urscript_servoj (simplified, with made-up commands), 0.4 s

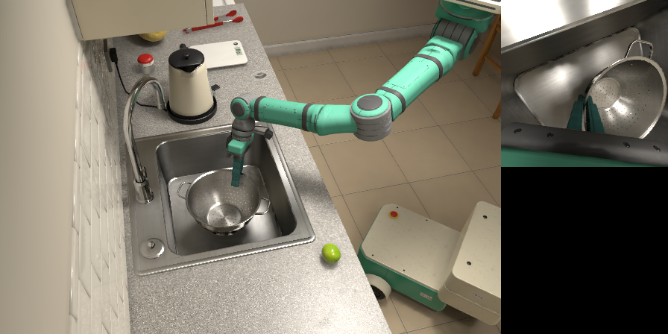R joints -83 83 103 81 -67 -80 -16, 512 553 829, -5 31 -95, -21 92 32, 8. Camera -79 1409 2018, 36 -58 -73, -85 -53 0
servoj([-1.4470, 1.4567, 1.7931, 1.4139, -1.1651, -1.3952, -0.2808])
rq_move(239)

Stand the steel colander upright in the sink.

servoj([-1.4457, 1.4558, 1.7916, 1.4099, -1.1650, -1.3953, -0.2779])
rq_move(187)
